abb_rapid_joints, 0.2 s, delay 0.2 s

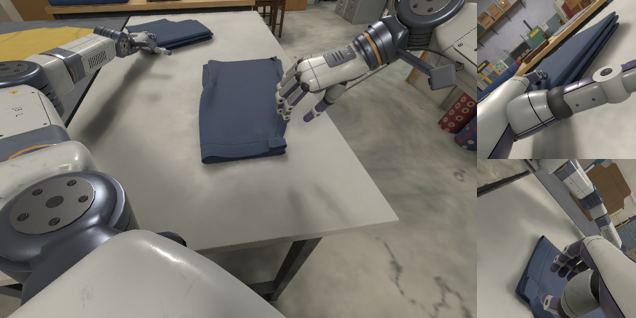R joints 94 -2 -75 65 132 -80 -75, 444 190 108, -5 28 -96, -77 60 21, 32, tips 15 23 124, 21 70 126, 4 71 125, -12 71 122, -28 73 109. L joints 81 86 -88 53 81 -21 14, 515 856 1, 35 29 -89, -70 -55 -45, 96, tips 122 -3 32, 25 -135 106, 4 -141 113, -16 -133 108, -35 -118 92. Torso joints 461. Base. Head 41 49. Camera 108 49 370, 50 44 -75, 66 -75 0
T_ROB_R: MoveAbsJ [94.4,-2.1,-75.2,65.4,131.9,-80.0,-74.6], vmax, fine, tool0;
T_ROB_R: g_MoveTo 32.1;
T_ROB_R: Set_thumb [15.4,23.4,124.4];
T_ROB_R: Set_index [21.0,70.4,125.5];
T_ROB_R: Set_middle [4.0,70.8,125.4];
T_ROB_R: Set_ring [-12.4,70.7,121.7];
T_ROB_R: Set_little [-27.8,73.0,108.8];
T_ROB_L: MoveAbsJ [81.3,86.4,-87.9,53.0,80.9,-21.1,13.8], vmax, fine, tool0;
T_ROB_L: g_MoveTo 96.0;
T_ROB_L: Set_thumb [122.5,-2.6,32.4];
T_ROB_L: Set_index [25.2,-135.1,105.8];
T_ROB_L: Set_middle [4.1,-140.5,112.8];
T_ROB_L: Set_ring [-15.7,-133.5,108.4];
T_ROB_L: Set_little [-35.0,-117.8,91.6];
Set_torso [460.9];
Set_base [0.0,0.0,0.0];
Set_head [41.3,48.7];

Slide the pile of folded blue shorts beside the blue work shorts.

T_ROB_R: MoveAbsJ [94.5,-2.5,-75.3,64.9,131.9,-80.1,-74.7], vmax, fine, tool0;
T_ROB_R: g_MoveTo 32.8;
T_ROB_R: Set_thumb [15.3,23.2,124.5];
T_ROB_R: Set_index [21.1,70.4,125.6];
T_ROB_R: Set_middle [4.0,71.4,125.2];
T_ROB_R: Set_ring [-12.8,71.0,121.9];
T_ROB_R: Set_little [-27.7,73.0,108.8];
T_ROB_L: MoveAbsJ [79.1,85.0,-86.3,43.6,99.2,-22.5,-5.1], vmax, fine, tool0;
T_ROB_L: Set_thumb [122.4,-0.2,31.1];
T_ROB_L: Set_index [24.8,-133.3,107.5];
T_ROB_L: Set_middle [-2.3,-130.5,119.8];
T_ROB_L: Set_ring [-14.6,-131.0,109.4];
Set_base [-0.1,0.1,0.0];
